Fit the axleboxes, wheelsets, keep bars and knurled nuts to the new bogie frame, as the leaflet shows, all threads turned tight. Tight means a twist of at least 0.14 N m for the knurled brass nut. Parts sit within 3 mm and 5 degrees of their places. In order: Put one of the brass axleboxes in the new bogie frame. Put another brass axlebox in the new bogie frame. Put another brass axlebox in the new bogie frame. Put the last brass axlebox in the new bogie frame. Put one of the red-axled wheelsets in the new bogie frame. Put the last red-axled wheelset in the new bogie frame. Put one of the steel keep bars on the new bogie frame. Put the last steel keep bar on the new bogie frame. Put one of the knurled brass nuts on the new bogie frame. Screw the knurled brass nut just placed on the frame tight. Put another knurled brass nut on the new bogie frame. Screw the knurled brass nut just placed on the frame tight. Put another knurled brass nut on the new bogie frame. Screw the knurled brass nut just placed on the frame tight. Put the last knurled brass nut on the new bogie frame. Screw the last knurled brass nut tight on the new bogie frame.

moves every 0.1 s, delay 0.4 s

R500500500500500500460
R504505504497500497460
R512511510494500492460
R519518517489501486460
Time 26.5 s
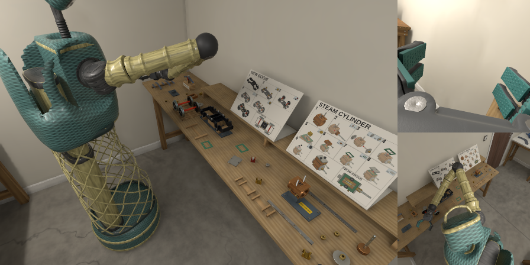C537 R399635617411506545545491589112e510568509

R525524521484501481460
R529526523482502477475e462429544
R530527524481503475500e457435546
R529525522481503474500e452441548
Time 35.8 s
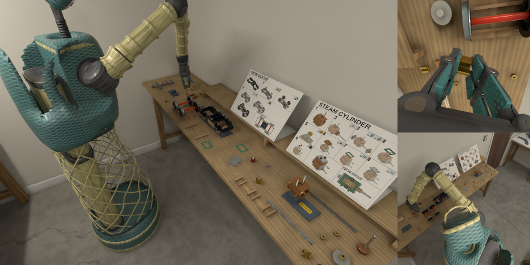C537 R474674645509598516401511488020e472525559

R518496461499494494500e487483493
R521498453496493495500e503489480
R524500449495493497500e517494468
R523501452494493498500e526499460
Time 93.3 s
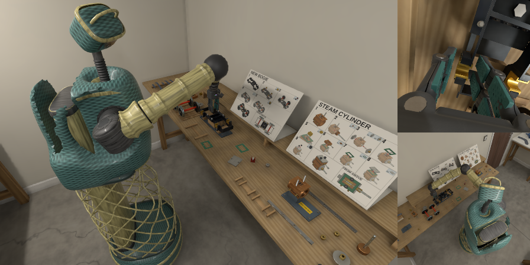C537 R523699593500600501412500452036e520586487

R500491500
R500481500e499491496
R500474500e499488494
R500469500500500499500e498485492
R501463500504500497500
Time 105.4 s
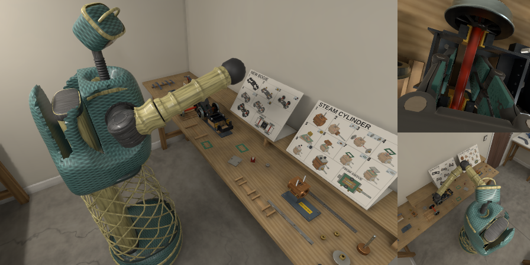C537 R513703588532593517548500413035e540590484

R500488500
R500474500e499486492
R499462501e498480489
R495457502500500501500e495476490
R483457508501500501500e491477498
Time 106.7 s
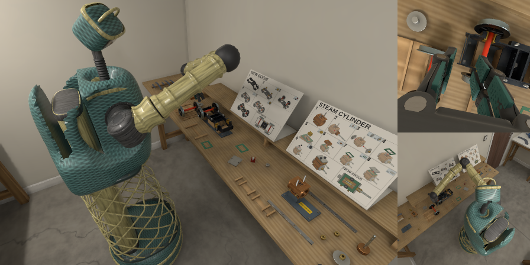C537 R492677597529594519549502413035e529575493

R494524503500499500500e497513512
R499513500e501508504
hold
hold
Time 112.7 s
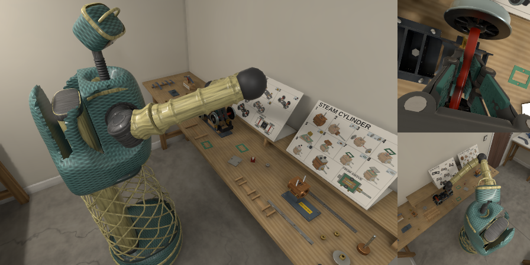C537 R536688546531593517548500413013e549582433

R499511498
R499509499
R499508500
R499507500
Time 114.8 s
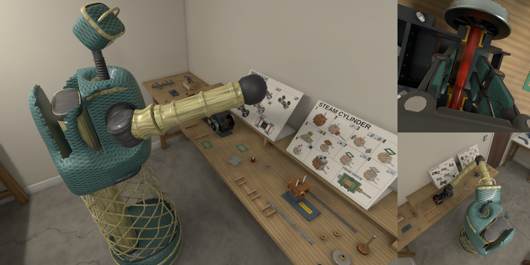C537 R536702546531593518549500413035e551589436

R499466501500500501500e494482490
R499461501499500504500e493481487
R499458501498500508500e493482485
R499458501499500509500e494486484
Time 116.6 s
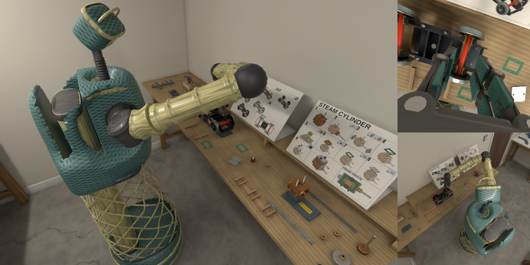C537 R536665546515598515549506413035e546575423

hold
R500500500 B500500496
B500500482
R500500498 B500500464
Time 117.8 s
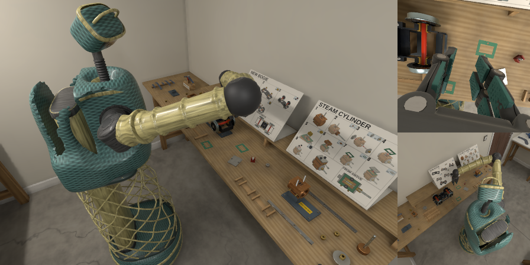C537 R547665514517598512531506405035e533575392

hold
R503501489500502500496
R508502477501504500500
R512502466502507499500e491507465
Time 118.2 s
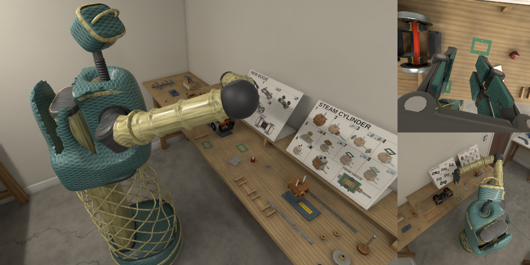C537 R548665513517598512530506405035e532575391

R514502458503509497500e488509458
R516504453503510495500e484508454
R518504452503511494500e481508454
R518504451502512494500e480509456
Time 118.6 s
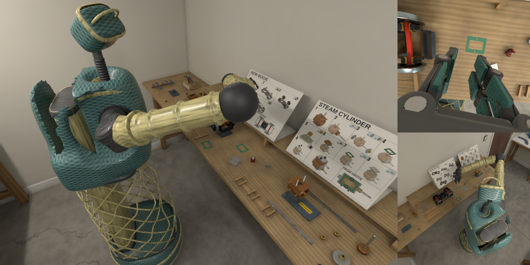C537 R551666504519598512524507403031e530576382

R517504451501513496500e480510459
R517504450501514498500e479512461
R517504450501514499500e479513463
R517504450501514500500e479513466
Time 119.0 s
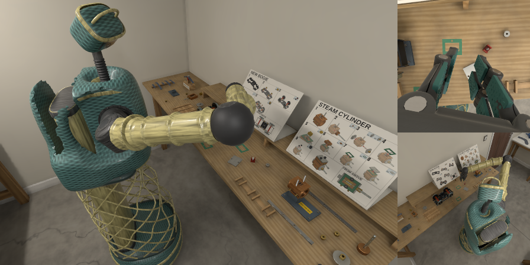C537 R559668483528595513508511401031e522581362

R517504450501515500500e479514468
R517504450501515500500e478515469
R517504451501514500500e478515471
R517504451501514500500e479516474
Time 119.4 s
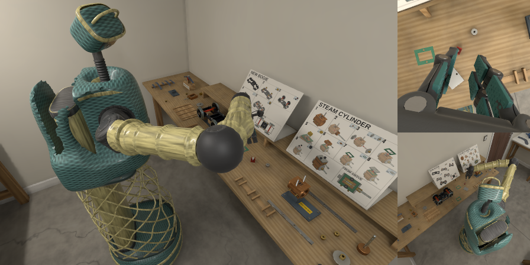C537 R567670460532594509487514402031e513586344

R517504451501515499500e479515476
R517504451501515499500e479515477
R517504451501515499500e480516479
R517505451501514499500e480514481
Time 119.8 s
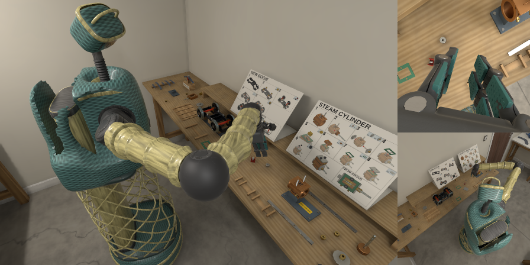C537 R576672438533594504466516407031e503594331

R518506451501514500500e481514482
R517509452502513501500e485516486
R516514453502513503500
R514518457502512508500
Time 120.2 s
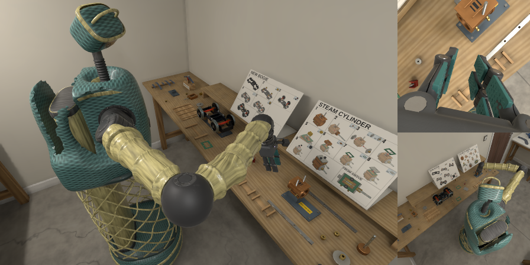C537 R584674416534594499446519418031e494601321

R512522463503511512500
R510526470504510514500
R507531475503509514500
R505535482502509512500e516506510
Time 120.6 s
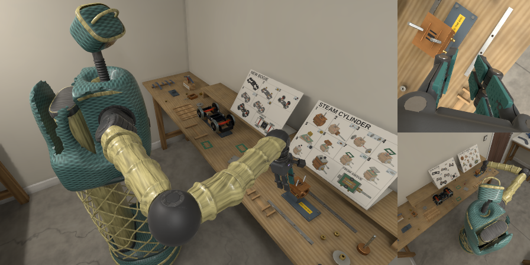C537 R591680395527596496430517431031e489606316

R503537489502508510500
R501532495501506506500
R500523499500503502500
R499512501
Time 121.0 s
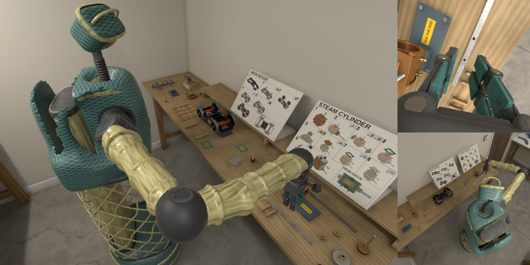C537 R595694383506600499418505443031e494608320

hold
hold
hold
hold
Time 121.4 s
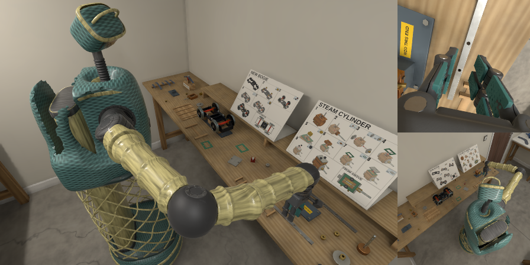C537 R596705382500600500415500448031e498609323

hold
hold
R499499500
hold
R499499500
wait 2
R499507501
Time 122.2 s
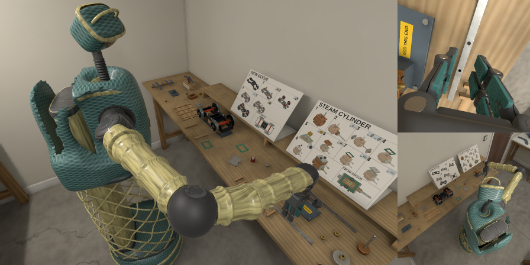C537 R595705382500600500415500447031e498609322

R499515501500501500500
R500518500
R500516500500501500500
R499513501
R499509501500500500500
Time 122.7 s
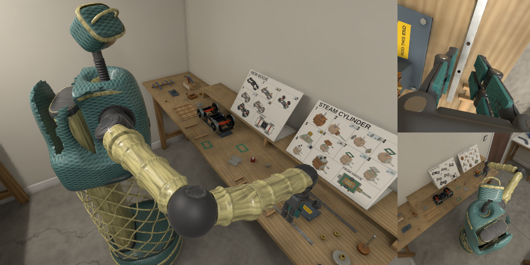C537 R595708382500600500415500448031e499610323

R499505501
R500501501
hold
R500501501
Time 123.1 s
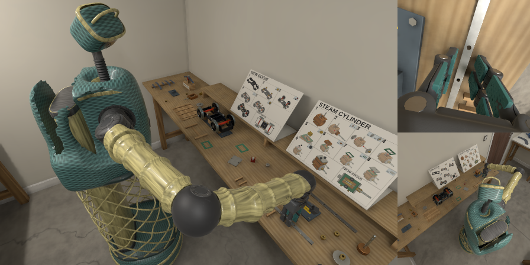C537 R595715382500600500414500448031e500611324

R500501501500500500470
hold
hold
hold
R499500499
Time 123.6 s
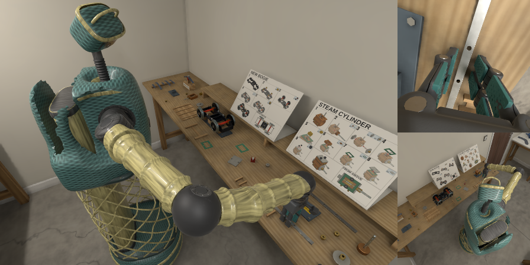C537 R595715382500600501414500449030e500611324

Re499502499
hold
hold
hold
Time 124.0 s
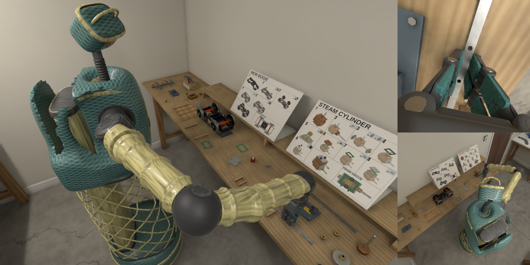C537 R595715382500600501414500448014e500611324

R500489501
R500476501
R499463504501500498500e489495492
R497455509503500495500e482496487
R494453516505500491500e476498483
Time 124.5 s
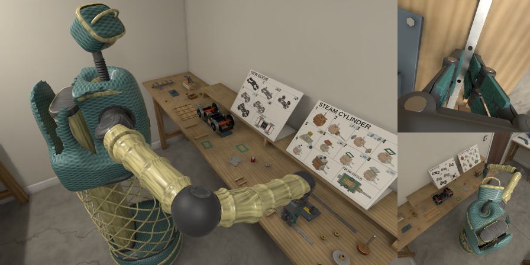C537 R595713381500600501414500449014e500611323

R492454523506500489500e474501482
R488461530507500489500
R485468538507500490500
R482476543505501493500
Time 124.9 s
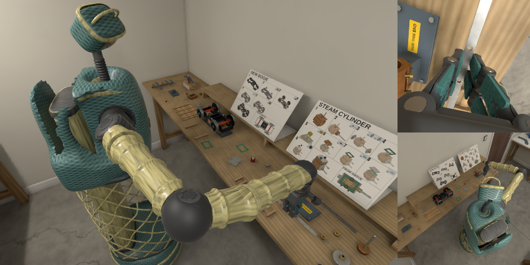C537 R594695385508600505415510449014e492609318

R481482546502501496500
R480489548501500498500
R479494549e514491510
R479497549501500499500
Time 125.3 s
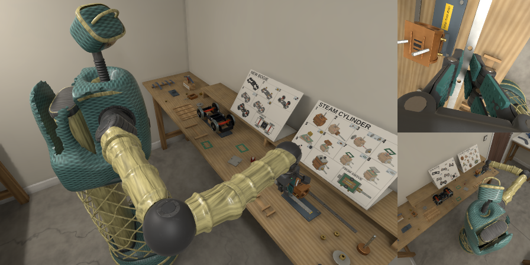C537 R588681400523596514417527451014e486609314

R479499548
R479499549501500500500
R479499550501500499500e523488521
R479499550
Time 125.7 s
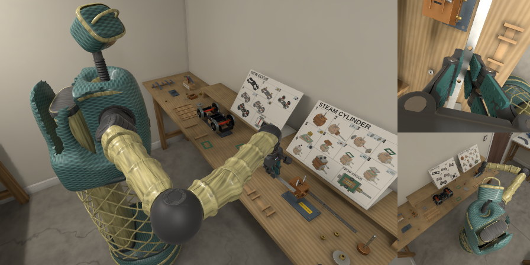C537 R578678421526596514417529452014e492604319

R479499549
R479499549501500500500
R479499549501500499500e525486531
R479499549e526489533
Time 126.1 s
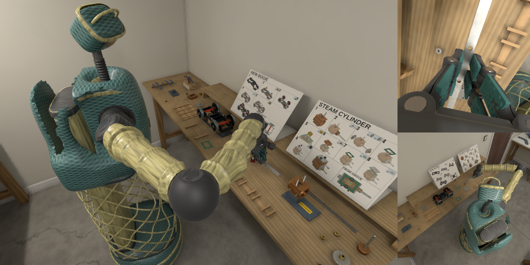C537 R568678443527595515418531452014e502598329

R479499548501500499500
R479499549
R479499548e524487542
R479499548e523490544
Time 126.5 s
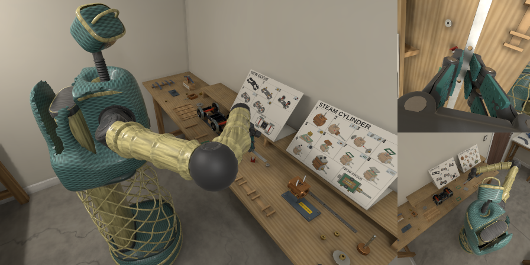C537 R559678465528595515418532453014e514590344

R479499548501500500500e522491546
R479499549e520490549
R480499549e518490551
R479499549e516491552
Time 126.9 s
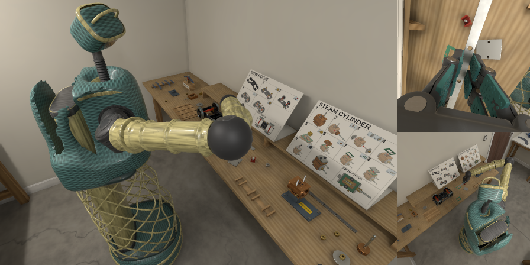C537 R549677486528595515418532453014e525584364

R479499548e514493551
R479500548e512496552
R479500548e509495554
R479499548500501501500e507496554
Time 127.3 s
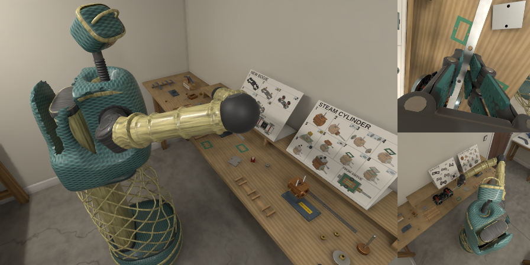C537 R540677507528595516418532453014e533579387

R478499549498501504500e505499555
R478500548495500508500e504503556
R478500547493500512500e504510554
R479500547493500514500e503515553
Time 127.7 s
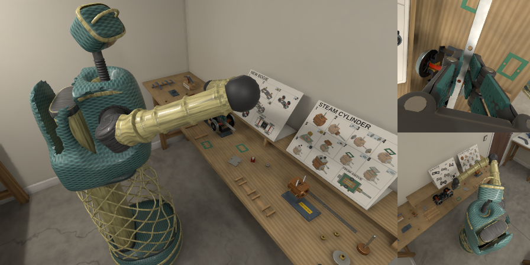C537 R530677529527595515417531454014e537577411

R479502546493500514500e502518551
R483511537495500510500e501520544
R487522527497500506500e501520534
R493526513e502518519
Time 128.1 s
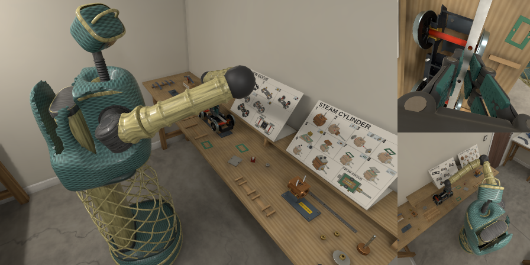C537 R520678550511599505413512452014e538581436

R498522503
R500512499501500500500
R500503499
hold
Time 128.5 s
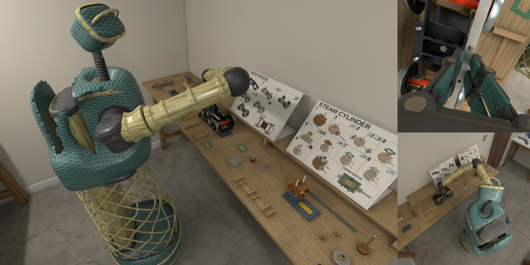C537 R514686562500600499413499451014e539589452

hold
hold
hold
R501500499
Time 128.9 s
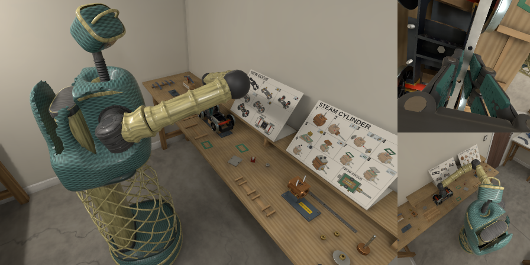C537 R514689562500600499413500451014e539591452

hold
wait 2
R500502500
R500505501500501500500
R500505501
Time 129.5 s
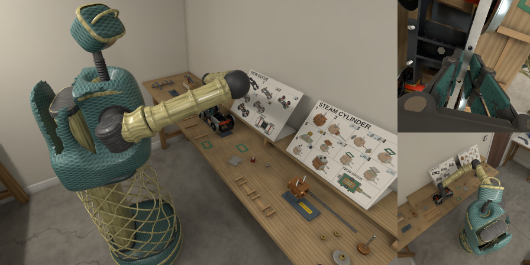C537 R515689562500600499413500451014e539591452

R500504500
R499503500
R499503500
R500503501
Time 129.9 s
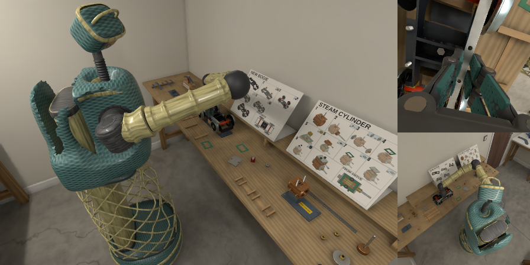C537 R515691562500600499412500452014e539592452

R500504500
R500504500
R499504500
hold
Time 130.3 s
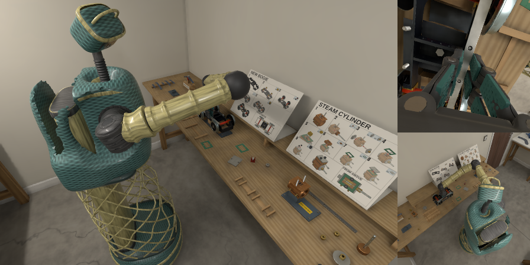C537 R515693562500600499412500452014e539592453

R500501500499500499500
R500501500
hold
R500501500499500500516
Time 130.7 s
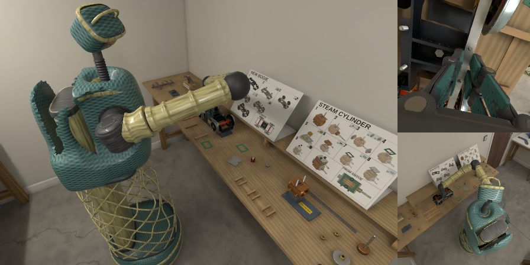C537 R515694562500600500412500452014e539593453

Re501504501
hold
R500501500
hold
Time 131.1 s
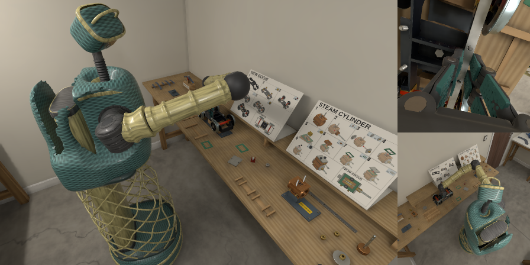C537 R515694562500600500412500452017e539593453

hold
R500489500499500500493
R501476500500500499500
R503464497502500498500e497480486
R507459490505500496500e498478474
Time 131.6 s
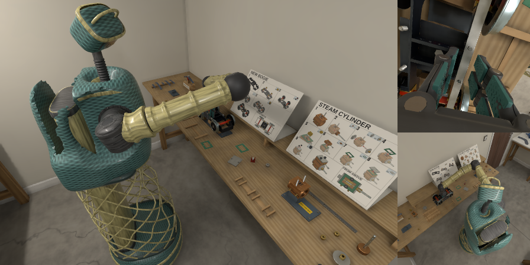C537 R515694562500600499412500452030e540594453

R516464479509500493500e499477458
R524474470512500490500e500481445
R529485463512500489500e500488439
R531493460511500489500e498492440
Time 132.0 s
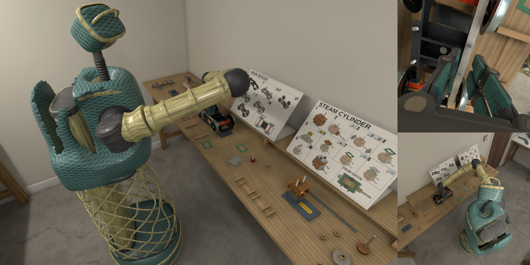C537 R516682561502600501412503452023e538585446

R532497459507500491500e497497444
R532499459502500494500e496500451
R533500458499501496500e495501455
R533500457498501497500e494502457
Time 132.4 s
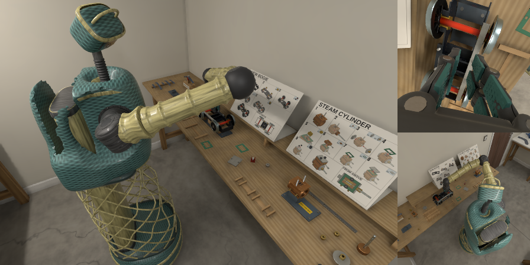C537 R527673547517597519414524454023e538579421

R532500457497501498500e493502460
R532500457497501498500e491502462
R532500457497500498500e490504463
R532500457496500498500e490505464
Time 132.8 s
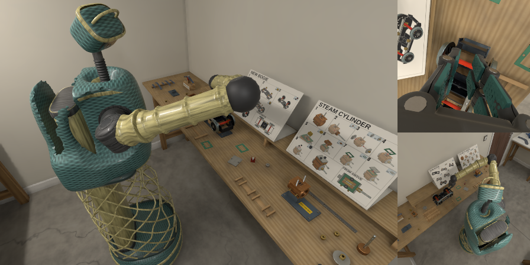C537 R542672528526594522417534456023e536580400

R532499457496501498500e490504467
R532499458497501498500e489505468
R532500458497501498500e488504469
R532500457497501498500e488506471
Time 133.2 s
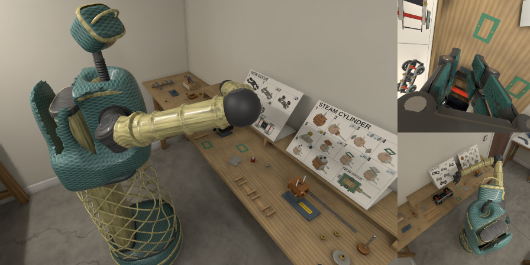C537 R557672509529594519418534455023e532582383

R532499457497501499500e489508473
R531500457497501499500e489507475
R532500458497501498500e489506477
R532499459497500498500e489506479
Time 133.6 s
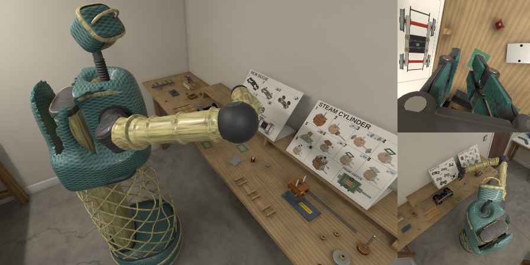C537 R571672490532594514418535454023e527584368

R532499458497500498500e489507480
R532500457497501498500e490507481
R531500457497501499500e491507483
R531499458497501499500e492507486
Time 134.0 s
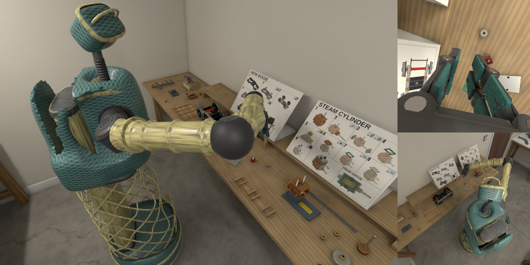C537 R586672471534594510418534454023e522587357

R532500458497501498500e492506487
R532499458497500498500e494507489
R531499458497500499500e495507490
R531499458497501499500e496507492
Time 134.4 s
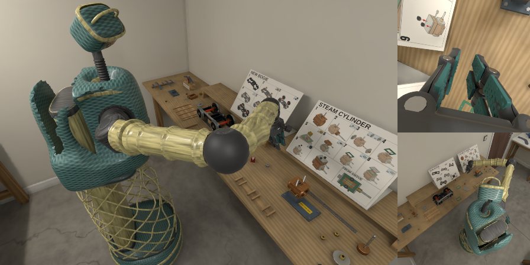C537 R601672452535593506418534453023e518591349

R532500458497501498500
R532500458497501498500
R531502458e500507497
R531505459498500500500e502509499
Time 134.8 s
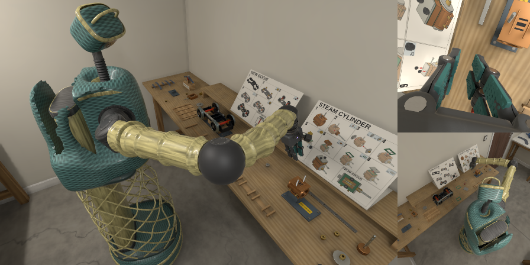C537 R615672433536593503419533452023e516594344

R530512460499500505500e507511505
R528518462501500510500e514514512
R525527467503500513500e518520517
R521534473505500513500
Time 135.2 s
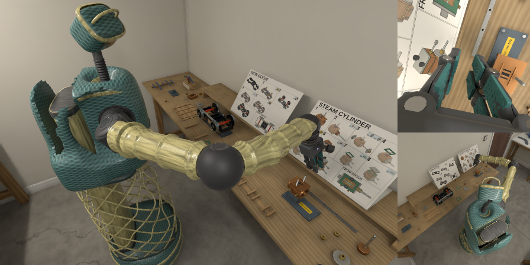C537 R630673414538593499419533452023e515597343

R514540481504499511500
R507540489503499507500
R502534497501500503500
R500524500
